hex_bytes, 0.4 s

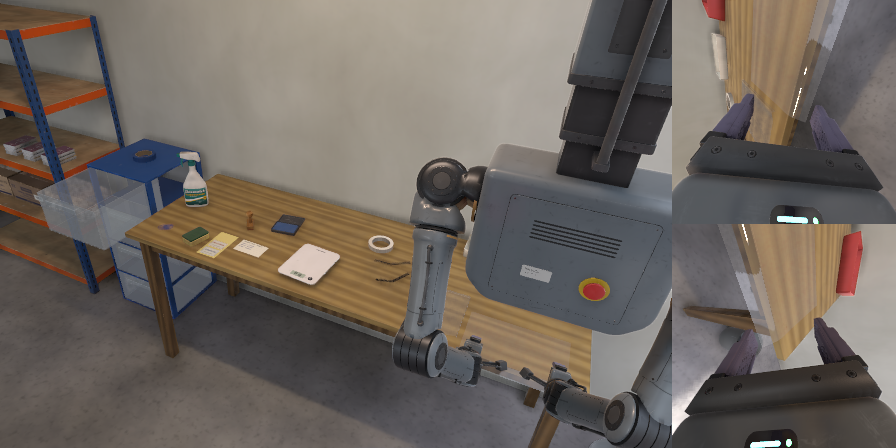R 664 1113 927, 35 58 74, 25 -82 52, 80. L 452 1115 1029, 36 57 74, -25 82 -52, 80. Base. Camera 1949, 2 54 84, 100 -3 0

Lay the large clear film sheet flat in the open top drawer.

8065EF9298008008002627FFA0E9257F4803802262800800800
